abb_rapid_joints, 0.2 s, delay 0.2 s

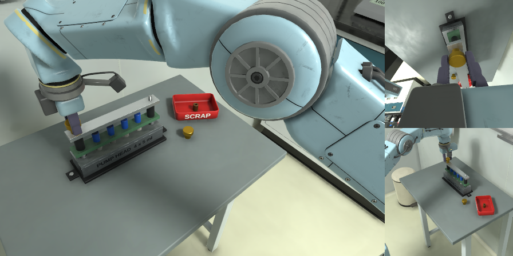R joints -18 61 5 48 -29 85 -88, 710 236 148, 0 0 -100, 100 -7 0, 29. Torso joints 529. Camera 297 335 527, 50 -52 -69, -65 -75 8
MoveAbsJ [-18.3,60.6,4.6,48.2,-28.9,84.5,-88.2], vmax, fine, tool0;
g_MoveTo 28.6;
Set_torso [529.4];

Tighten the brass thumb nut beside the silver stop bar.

MoveAbsJ [-19.6,61.1,1.8,46.9,-26.7,85.4,-75.2], vmax, fine, tool0;
g_MoveTo 18.6;
